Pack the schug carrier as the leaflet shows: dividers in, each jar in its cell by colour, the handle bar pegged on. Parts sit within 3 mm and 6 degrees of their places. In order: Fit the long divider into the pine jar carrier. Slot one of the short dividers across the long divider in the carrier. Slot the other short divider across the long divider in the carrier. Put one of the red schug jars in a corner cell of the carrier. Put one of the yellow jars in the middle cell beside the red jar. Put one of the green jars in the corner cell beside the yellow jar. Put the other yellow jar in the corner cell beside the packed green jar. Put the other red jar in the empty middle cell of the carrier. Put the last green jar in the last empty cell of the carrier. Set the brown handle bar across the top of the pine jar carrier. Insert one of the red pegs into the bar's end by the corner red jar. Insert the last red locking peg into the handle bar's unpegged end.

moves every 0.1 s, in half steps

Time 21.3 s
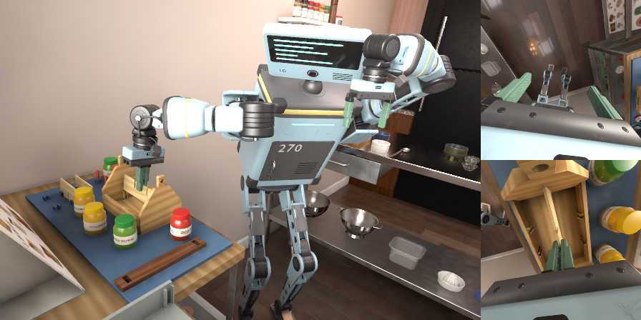C520 R434611467492599491434488426003e513549459 L593554476500600501403500474110e658514515

R504504505
R504504505
hold
R499502498511500490500
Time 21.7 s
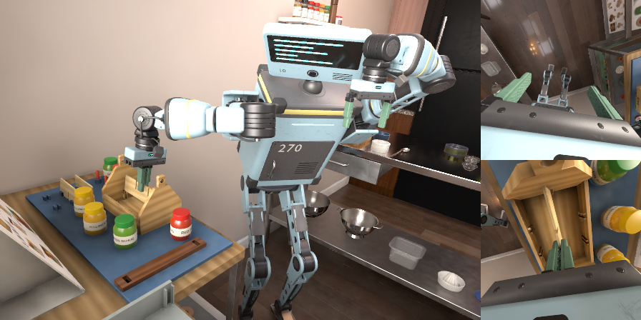C520 R435612468492599490434487426003e514549459 L593554476500600501403500474110e658514515

R497500497521500480500
R497504497516500484500
R497506499
hold
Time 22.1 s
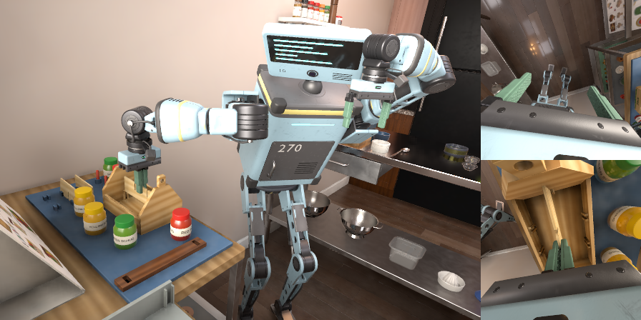C520 R434613467501600500433501425003e509550459 L593554476500600501403500474110e658514515

hold
hold
hold
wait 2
R500512500
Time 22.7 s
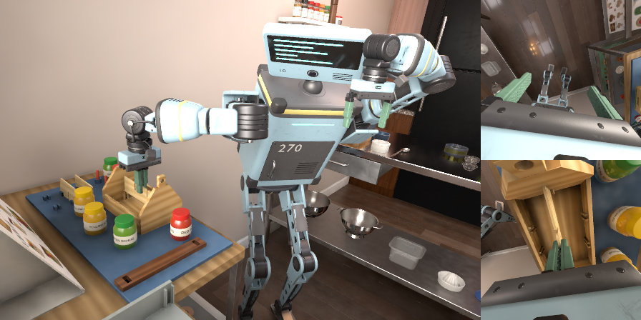C520 R434613467501600500433501425003e509550459 L593554476500600501403500474110e658514515

R500526500
R500530500502500499500
R500526500
R500518500
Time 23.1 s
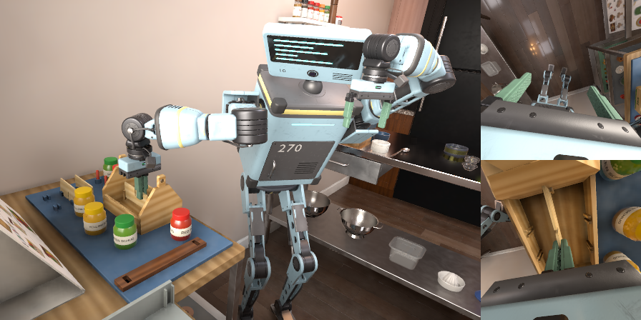C520 R434618467501600501434502425003e509554458 L593554476500600501403500474110e658514515

R500512500
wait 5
R500500500500500500513
hold
hold
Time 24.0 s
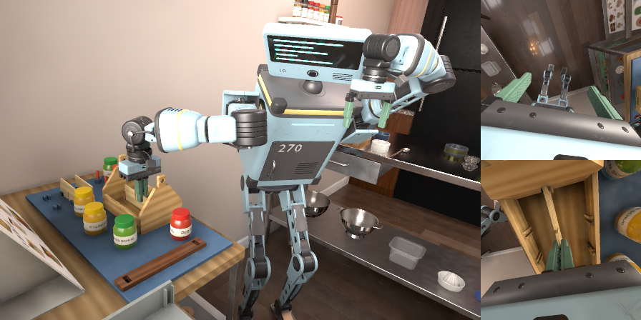C520 R434620467501600501434502425003e509555458 L593554476500600501403500474110e658514515

hold
hold
hold
hold
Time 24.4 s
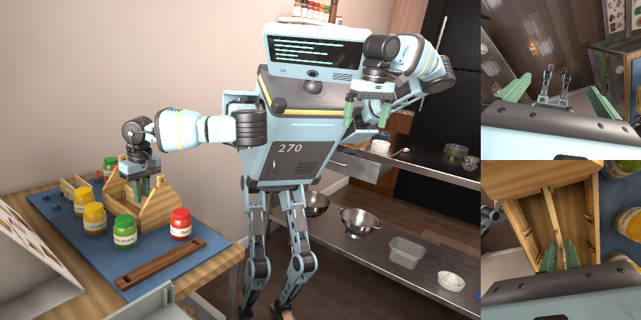C520 R434620467501600501434502425016e509555458 L593554476500600501403500474110e658514515

hold
hold
hold
hold
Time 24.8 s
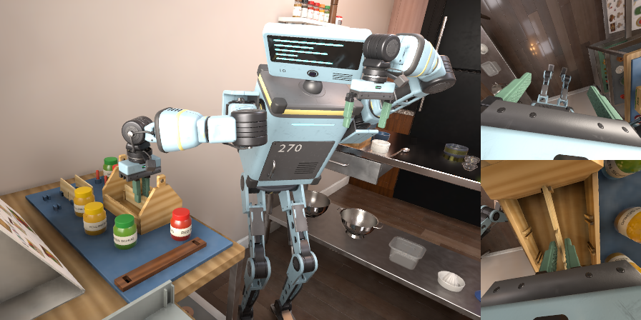C520 R434620467501600501434502425016e509555458 L593554476500600501403500474110e658514515

hold
R500476500
R497452499500500500510
R490438489
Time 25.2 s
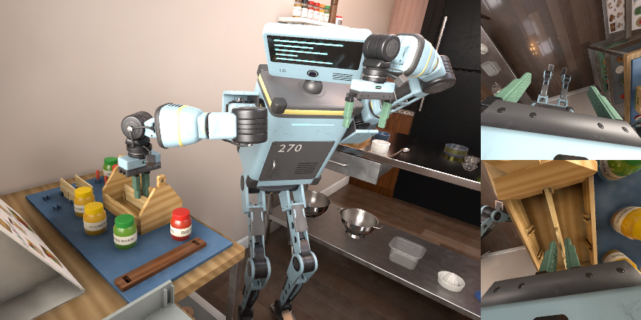C520 R434615467501600501434501425021e509552458 L593554476500600501403500474110e658514515

R476438478
R443458479
R412482487
R396496498
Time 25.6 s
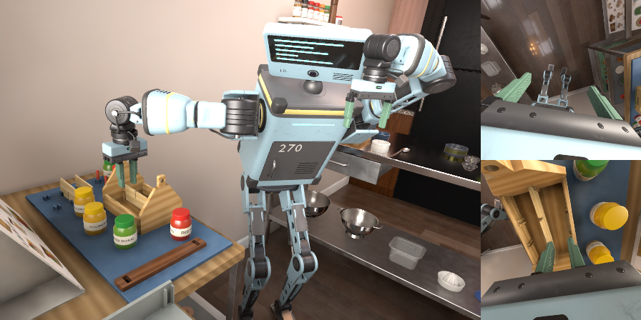C520 R423605463501600501434502425026e498548459 L593554476500600501403500474110e658514515

R397500508
R398502517
R400506522
R399510527
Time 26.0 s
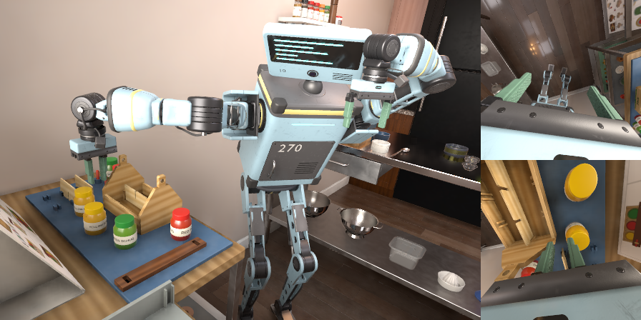C520 R400606465502600501433502425026e476549463 L593554476500600501403500474110e658514515

R402514530499498503500
R410518534
R423520536499500503500
R445520531
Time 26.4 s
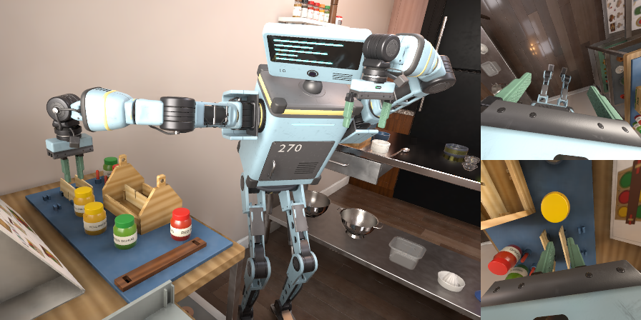C520 R383608471501600501434502425026e457552472 L593554476500600501403500474110e658514515

R468518523
R487512511
R495504504
hold
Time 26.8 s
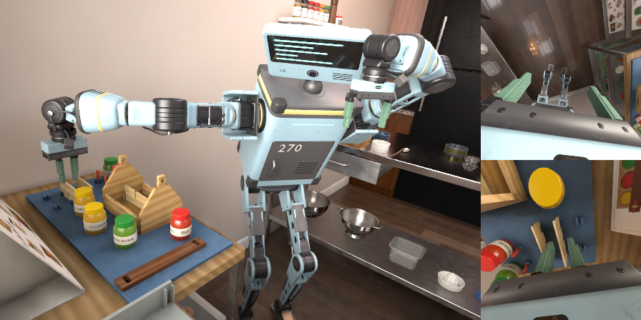C520 R377612475501600501434501425026e453554475 L593554476500600501403500474110e658514515

hold
hold
R500518500
R500536500
R500548500
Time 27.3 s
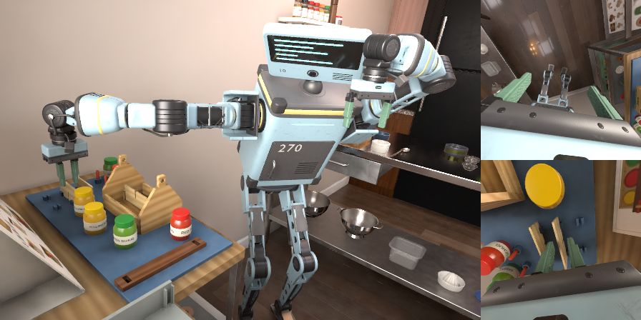C520 R376615475500600501434501425026e452556475 L593554476500600501403500474110e658514515

R500548500
R501536502
R500518500
R500506500
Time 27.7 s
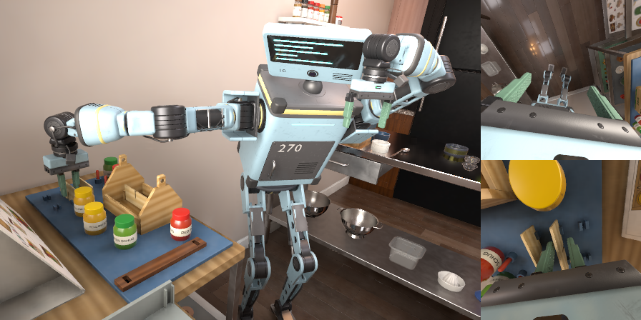C520 R376623475501600501434501425026e452559475 L593554476500600501403500474110e658514515

R500502500
R500500500500502500474
R500500500
hold
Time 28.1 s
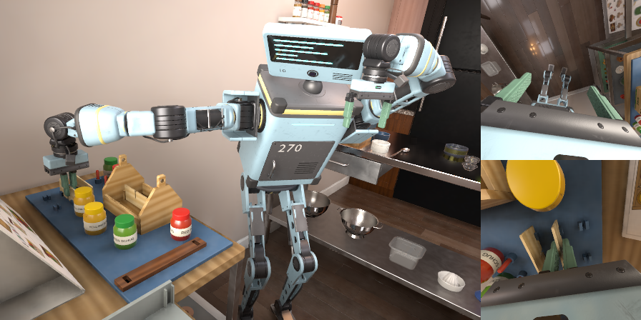C520 R376623475501600501433501426004e452559475 L593554476500600501403500474110e658514515

hold
hold
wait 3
R500476500
R502452499500502500500
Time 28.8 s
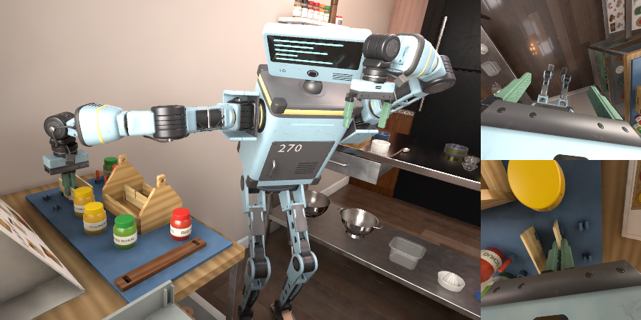C520 R376623475501600501433501426003e452558475 L593554476500600501403500474110e658514515

R504438492500510500500
R506434487500520500500
R509438482500528500500
R515446480500534500500
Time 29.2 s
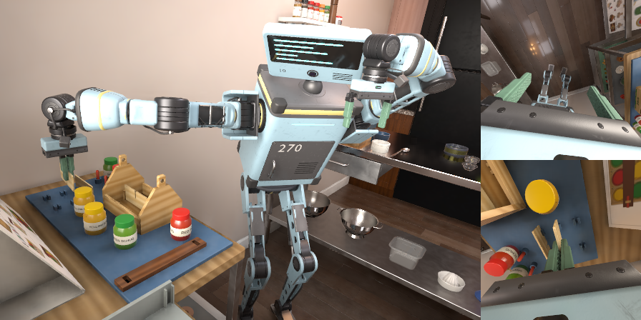C520 R378608473500600501424501435003e454553474 L593554476500600501403500474110e658514515

R521450480499536498500
R525450481499536498500
R530452484502536499500
R533452485502536499500
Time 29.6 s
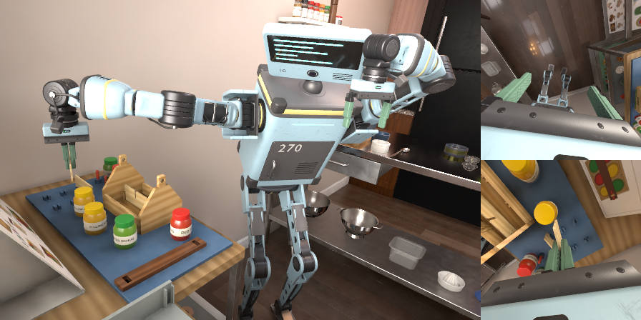C520 R382598469501600500410501455003e459548472 L593554476500600501403500474110e657514515

R535454486500536500500
R538458488500536500500
R542460488500536500500
R545462489500536500500
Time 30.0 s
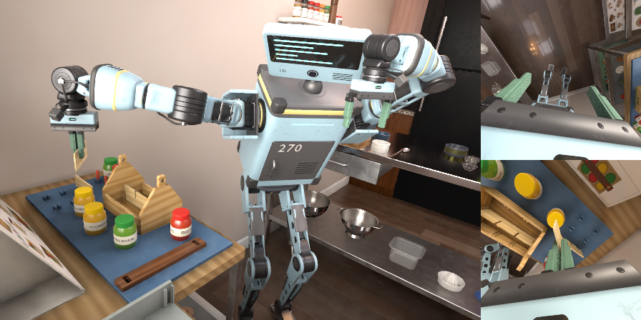C520 R392587466500600501401500485003e467544468 L593554476500600501403500474110e657514515

R547466491500536500500
R551470494502536499500e546484485
R553474495501536497500e549472490
R556478496499536498500e554472491
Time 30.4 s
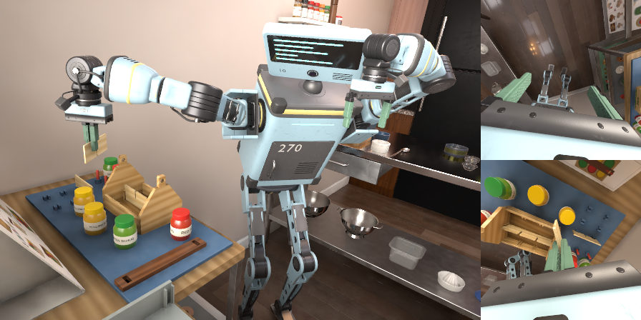C520 R401581465500600501400500509003e477540465 L593554476500600501403500474110e657514515

R556486498500536500500e557486488
R559492500502536499500
R558504504502536499500e554506486
R555514507500536500500e554494493
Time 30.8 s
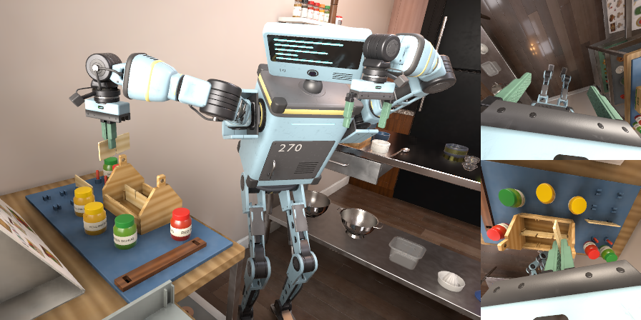C520 R414579465500600501407500536003e490539462 L593554476500600501403500474110e658514515

R549528509500536500500e553500493
R542538512502534499500
R529548512502532499500
R516552510500526500500
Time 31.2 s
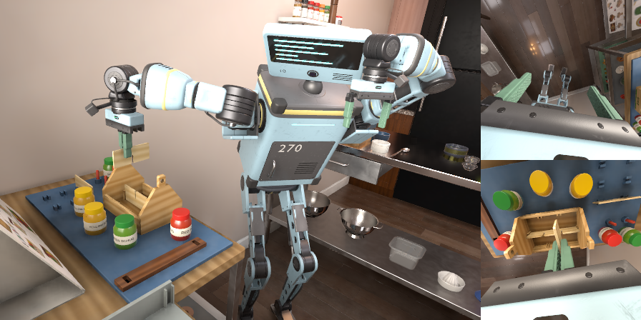C520 R424587468500600501421499562003e500542460 L593554476500600501403500474110e657515515

R506548506500514500500
R503540501
R500522500
R500508500
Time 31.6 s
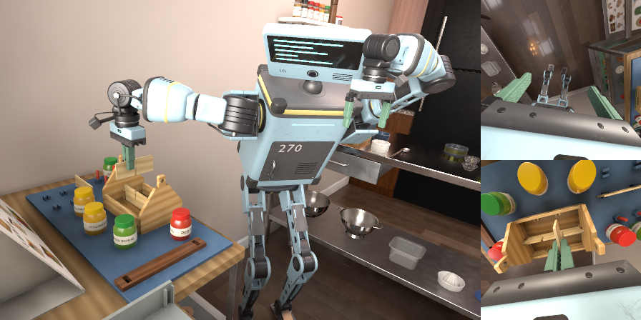C520 R425595468500600501425499567003e501547459 L593554476500600501403500474110e657515515

hold
hold
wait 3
R500518500501500497500
R498538501
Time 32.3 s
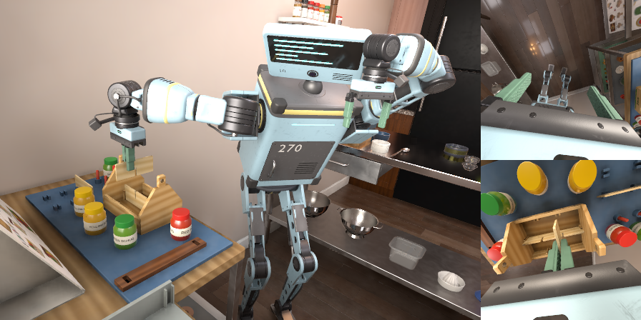C520 R425597468501600502425500566003e500548459 L593554476500600501403500474110e657515515

R496546501503500497500
R498544501
R498544501503500497500
R501542502
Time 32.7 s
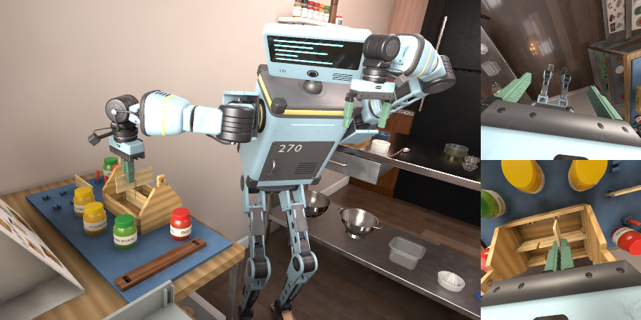C520 R425606469503600503425500566003e499553458 L593554476500600501403500474110e658515515

R500534500
R500522500
R497510499
R497504499
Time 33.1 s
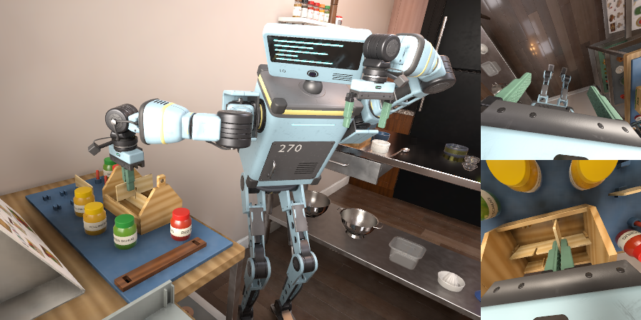C520 R425612469503600504425500566003e499556458 L593554476500600501403500474110e658515515

R499504498497502503500
R503508501496502506500
R504506501496500506500
R503504497
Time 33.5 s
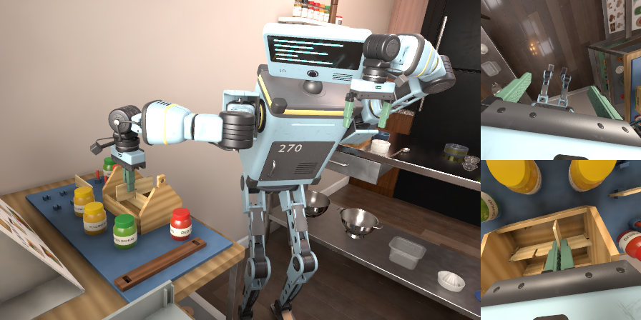C520 R425613469500600501426499567003e500557457 L593554476500600501403500474110e657515515

R504502494
R504504494
R503506497499500498500
R502506499
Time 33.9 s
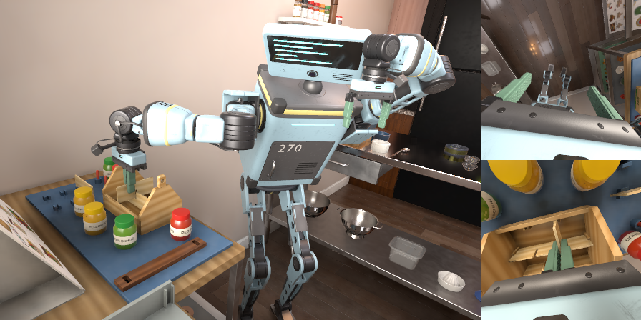C520 R425614468500600501426499567003e501557457 L593554476500600501403500474110e657515515

R500504500
hold
hold
hold
hold
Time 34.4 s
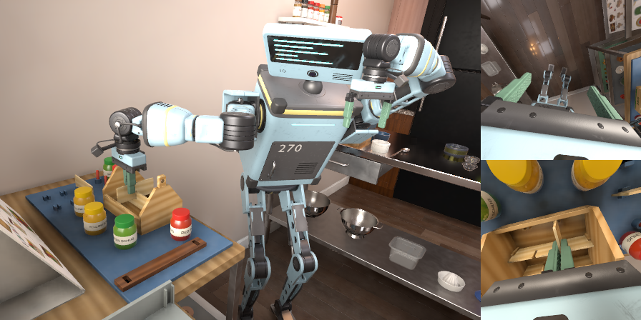C520 R425614468501600501425500567003e501557457 L593554476500600501403500474110e657515515

R500512500
R500526500
R500530500
R500526500e500504500
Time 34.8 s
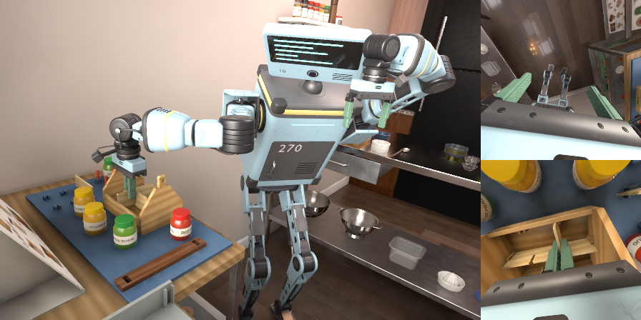C520 R425619468501600501426500567003e501559457 L593554476500600501403500474110e657515515

R500518500e500502500
R500510500
R500506500
hold
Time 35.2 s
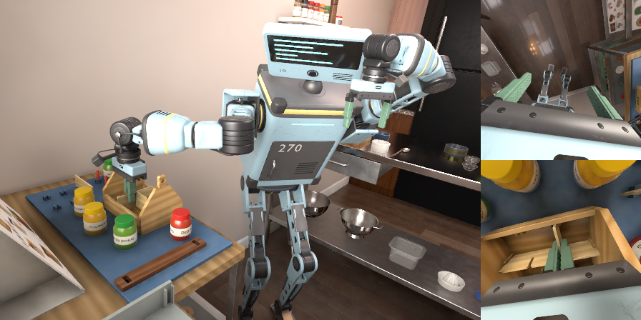C520 R425621468501600501426500567003e500560457 L593554476500600501403500474110e658514515

hold
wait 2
R500500500500500500513
hold
hold
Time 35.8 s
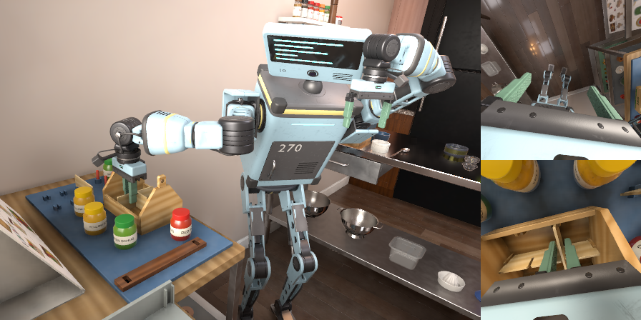C520 R425622468501600501426500567016e500560457 L593554476500600501403500474110e658514515

hold
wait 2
R500476500
R500450500500500500510
R500430500500496500500
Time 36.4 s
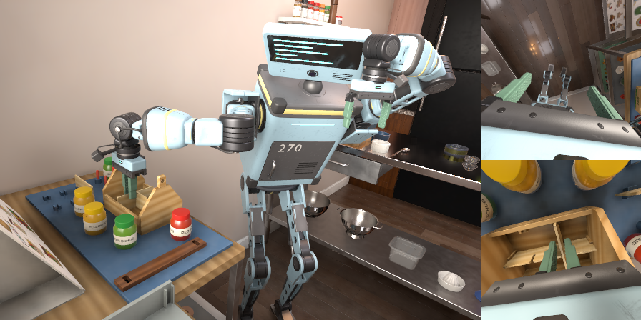C520 R425616468500600501426500567017e501557457 L593554476500600501403500474110e658514515

R500422500500490500500
R496432501500480500500
R492448502500470500500
R484456508502464499500
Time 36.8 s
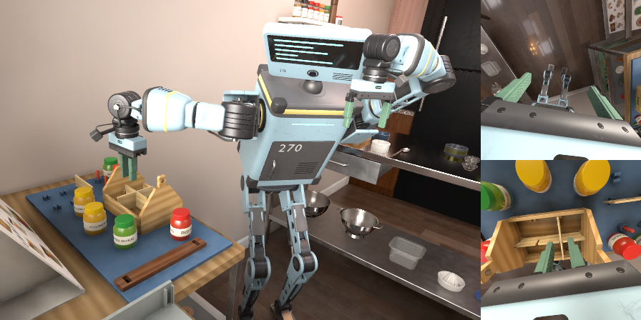C520 R425603468500600501419500558026e500550459 L593554476500600501403500474110e658514515

R478460509500462500500
R470468512499464498500
R465476516499464498500
R459484518500464500500e459478511
